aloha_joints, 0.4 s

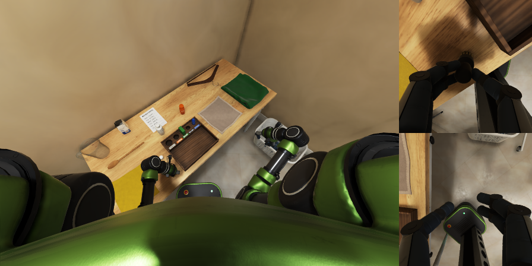R joints 42 -9 122 42 -101 94, 391 -401 231, 16 -13 -98, -61 -79 0, 36, tips 0 -27 145, 12 26 146, -12 26 146. L joints 3 -31 115 36 -90 78, 246 170 85, 1 5 -100, -12 -99 -5, 15, tips 0 16 145, 12 -16 147, -12 -16 146. Torso joints 785. Base. Camera 93 -3 970, 44 -2 -90, -4 -100 0
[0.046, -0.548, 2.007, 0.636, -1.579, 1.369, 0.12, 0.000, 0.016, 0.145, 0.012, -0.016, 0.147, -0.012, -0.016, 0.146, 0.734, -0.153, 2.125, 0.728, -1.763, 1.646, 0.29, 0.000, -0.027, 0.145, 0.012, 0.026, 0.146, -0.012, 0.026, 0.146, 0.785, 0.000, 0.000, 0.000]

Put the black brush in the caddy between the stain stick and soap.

[-0.015, -0.458, 2.148, 0.651, -1.728, 1.557, 0.00, 0.000, 0.004, 0.140, 0.012, -0.005, 0.142, -0.012, -0.008, 0.143, 0.733, -0.152, 2.124, 0.727, -1.762, 1.646, 0.29, 0.000, -0.028, 0.145, 0.012, 0.026, 0.146, -0.012, 0.027, 0.146, 0.785, 0.000, 0.000, 0.000]
